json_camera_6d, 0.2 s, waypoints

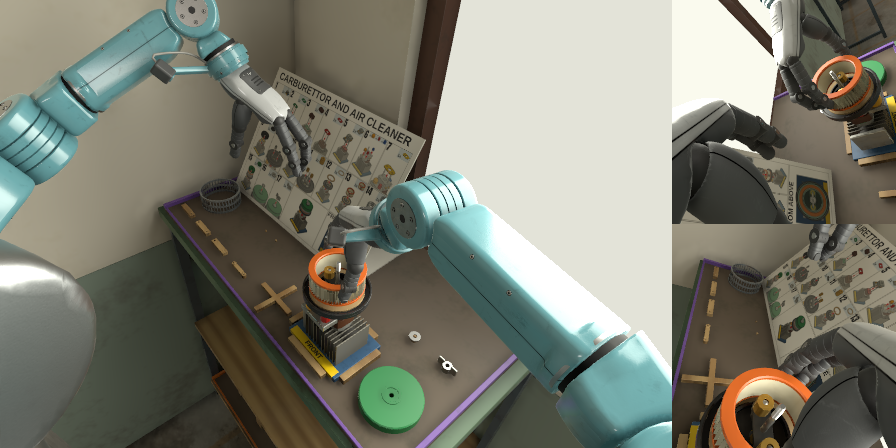R 5 65 607, -30 76 58, -16 -64 75, 75, tips 15 2 125, 24 92 126, 7 92 125. L -110 -104 670, -4 76 64, -94 -25 25, 96, tips 15 10 124, 24 -104 125, 7 -103 125. Base. Camera 620, 4 -77 -64
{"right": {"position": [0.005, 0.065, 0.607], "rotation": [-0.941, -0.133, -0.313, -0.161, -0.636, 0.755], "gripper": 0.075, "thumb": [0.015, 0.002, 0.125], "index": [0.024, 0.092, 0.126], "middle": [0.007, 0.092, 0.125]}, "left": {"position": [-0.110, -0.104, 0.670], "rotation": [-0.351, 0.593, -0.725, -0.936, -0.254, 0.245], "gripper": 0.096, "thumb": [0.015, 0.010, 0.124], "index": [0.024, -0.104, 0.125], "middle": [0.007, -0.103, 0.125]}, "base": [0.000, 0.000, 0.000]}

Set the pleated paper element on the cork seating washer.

{"right": {"position": [0.005, 0.067, 0.611], "rotation": [-0.939, -0.139, -0.316, -0.161, -0.635, 0.755], "gripper": 0.061, "thumb": [0.016, 0.016, 0.125], "index": [0.023, 0.086, 0.126], "middle": [0.007, 0.086, 0.124]}, "left": {"position": [-0.110, -0.104, 0.670], "rotation": [-0.338, 0.598, -0.727, -0.940, -0.247, 0.234], "gripper": 0.096, "thumb": [0.015, 0.010, 0.124], "index": [0.023, -0.104, 0.125], "middle": [0.006, -0.103, 0.125]}, "base": [0.000, 0.000, 0.000]}
